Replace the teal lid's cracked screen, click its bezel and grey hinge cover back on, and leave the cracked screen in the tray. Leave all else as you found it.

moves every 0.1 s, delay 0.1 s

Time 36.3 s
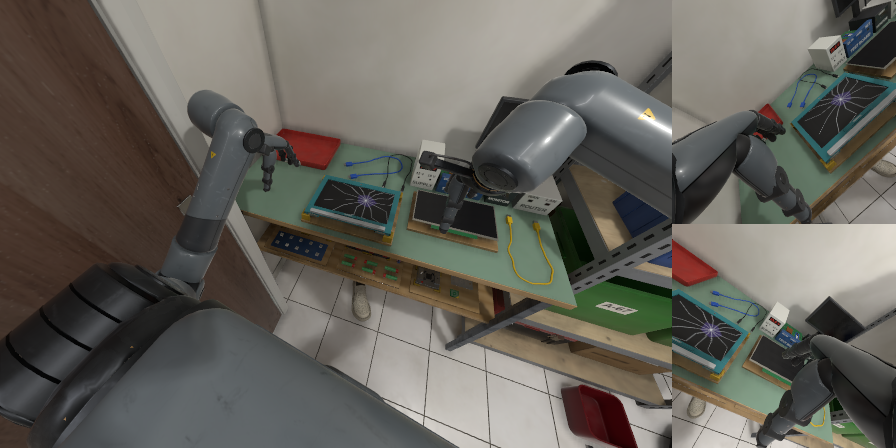C551 R560583328501600500546499589096t517487622i529606624m506607625r482607621e617547250 L464595370500600501455501411096t517513622i529394623m506393625r482393621e420608291

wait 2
Lr501511502
Lr504542495
Lr505563468
Lr503550450
Lr501522458
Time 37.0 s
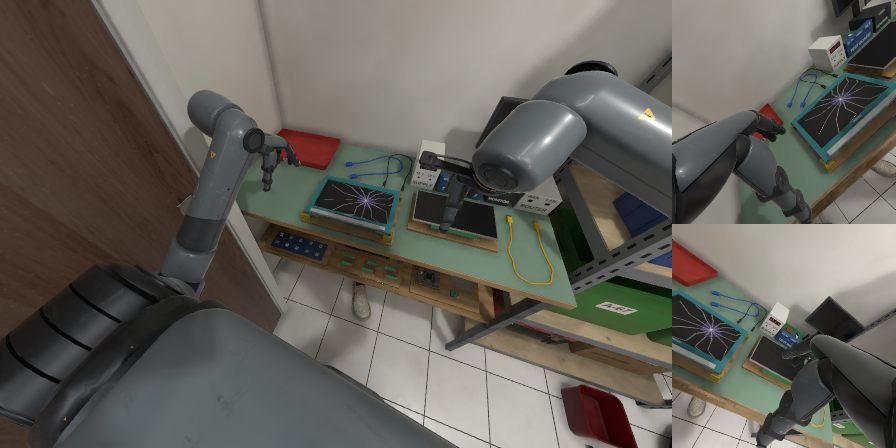C551 R560583328501600500546499589096t517487622i529606624m506607625r482607621e617547250 L464595370500600501455501411096t517513622i529394623m506393625r487450602e420608291

hold
Lr500501493
Lr500500495
Lr500499496
Rr501490501
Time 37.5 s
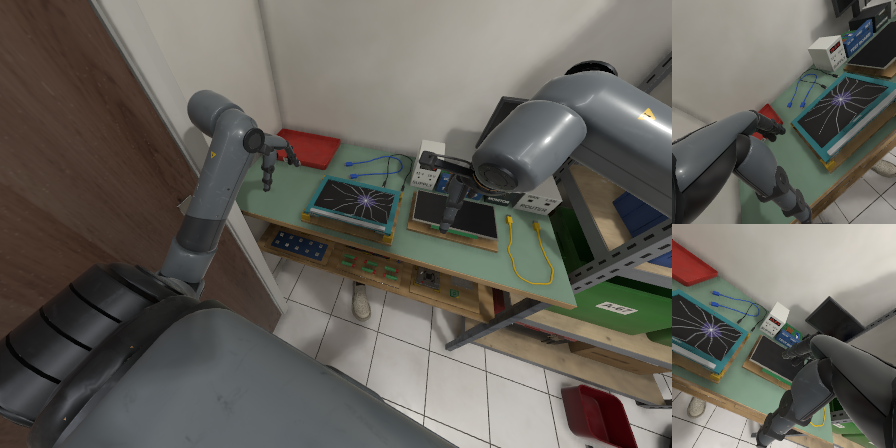C551 R560583328501600500546499589096t517487622i529606624m506607625r482607621e617547250 L464595370500600501455501411096t517513622i529394623m506393625r487461568e420608291

Rr504458495
Rr505437468
Rr503450449
Rr501479455
hold
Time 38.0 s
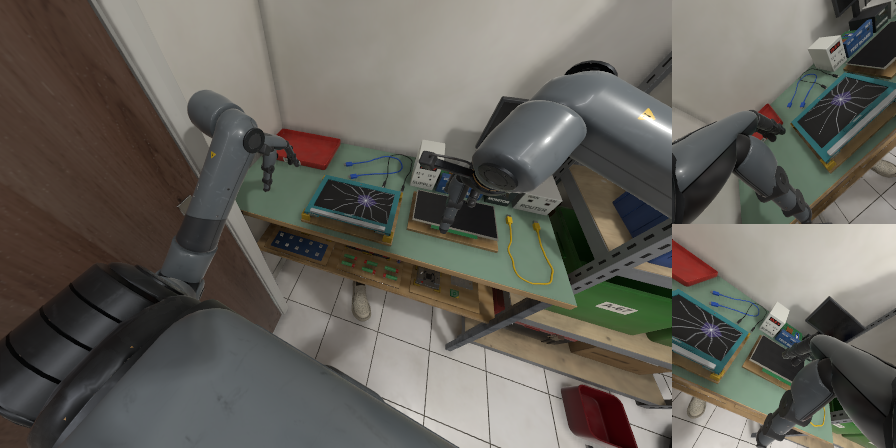C551 R560583328501600500546499589096t517487622i529606624m506607625r487540580e617547250 L464595370500600501455501411096t517513622i529394623m506393625r487460567e420608291

Rr500500492
hold
Rr500500499 B500500496
B500500485
B500500470
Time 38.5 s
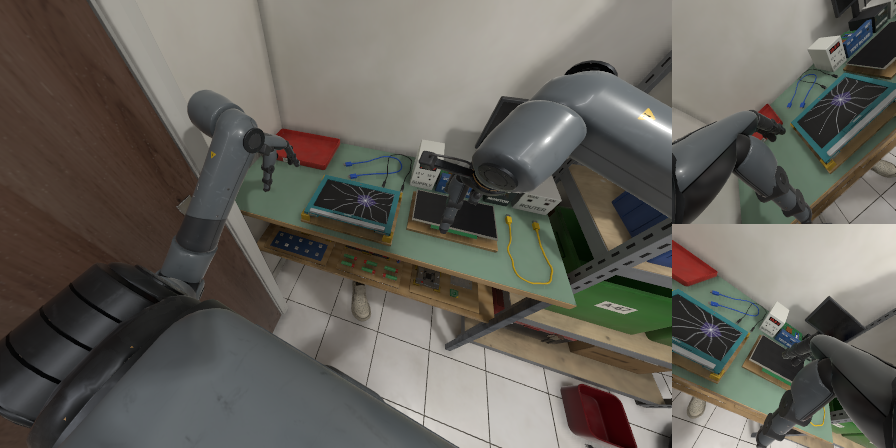C551 R560583328501600500546499589096t517487622i529606624m506607625r487540567e617547250 L464595370500600501455501411096t517513622i529394623m506393625r487460567e420608291

R502500499 L502500500 B500500454
B500500443
L503499499 B500500434
R501500499 B500500429
B500500427
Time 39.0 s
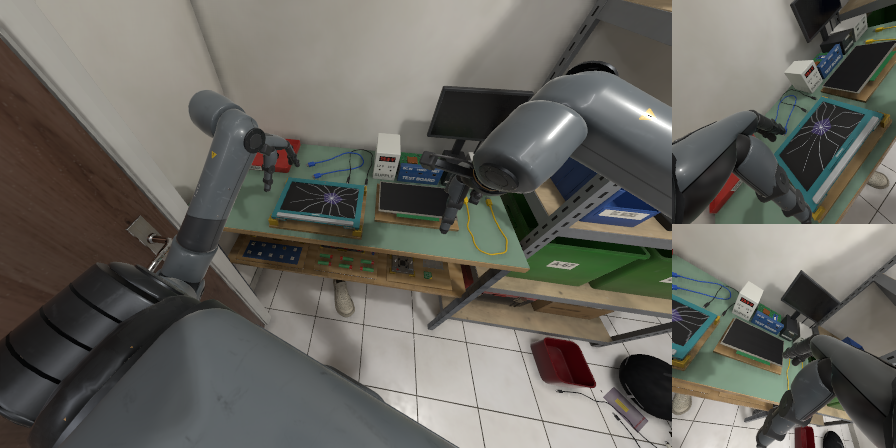C551 R561583328501600500546500589096t517487622i529606624m506607625r487540567e617547249 L465595370500600501455501411096t517513622i529394623m506393625r487460567e421608291

B500500428
B500500432
B500500438
B500500448
B500500460
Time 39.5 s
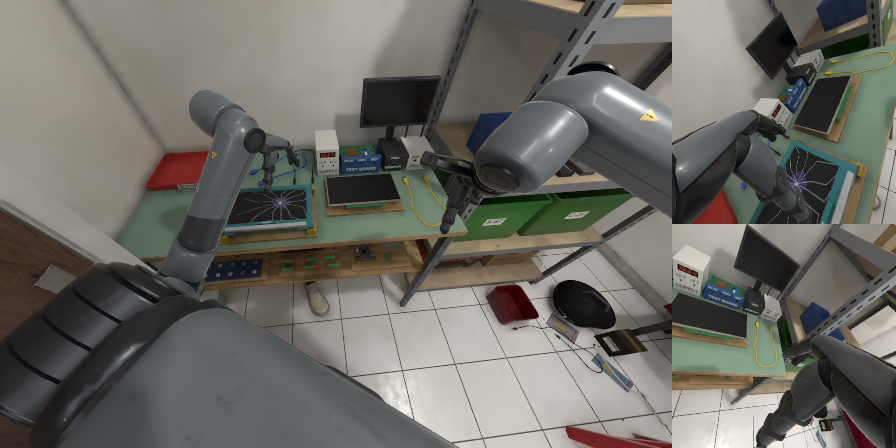C551 R561583328501600500546500589096t517487622i529606624m506607625r487540567e617547252 L465595370500600501455501411096t517513622i529394623m506393625r487460567e419608290

B500500475
L498500500 B501500489
R498500501 L497500500 B507500499
B519500502
R500501503 B533500501
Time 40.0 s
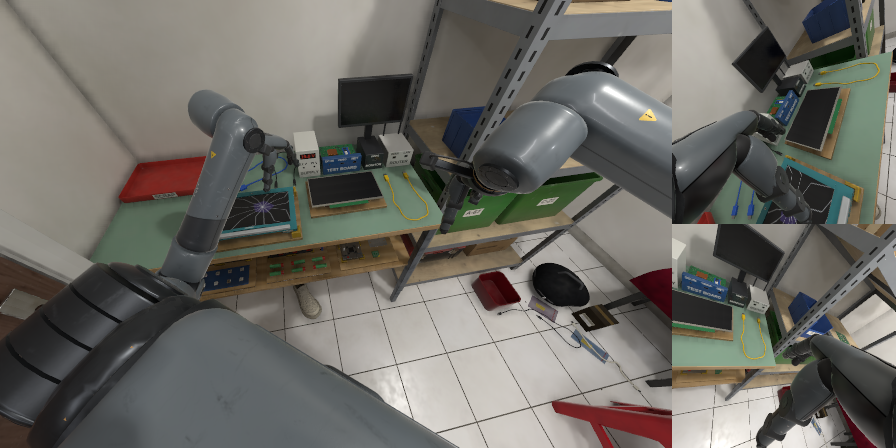C551 R561583328501600501546499589096t517487622i529606624m506607625r487540567e618547250 L464594371500600501455501411096t517513622i529394623m506393625r487460567e421608292

B545500500
B554500499
B559500499
B558500500
B556500500
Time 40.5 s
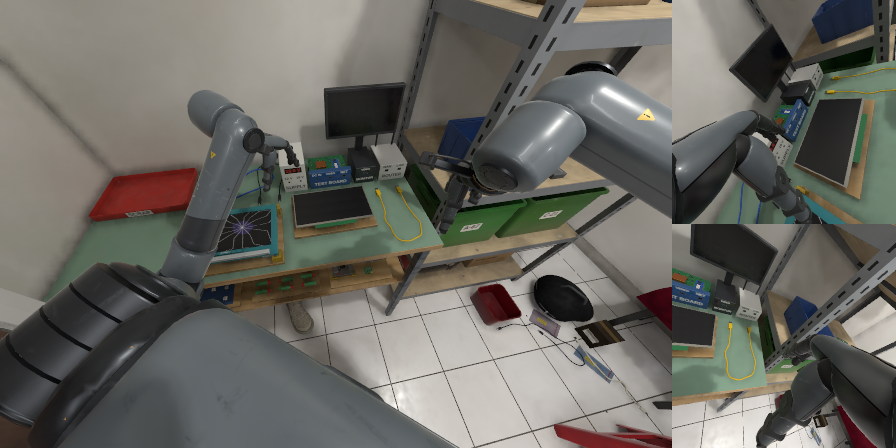C551 R560583328501600500546500589096t517487622i529606624m506607625r487540567e616547246 L464595370500600501455501411096t517513622i529394623m506393625r487460567e419608288

B548500500
B537500500
B523500500
B509500501
B501500507
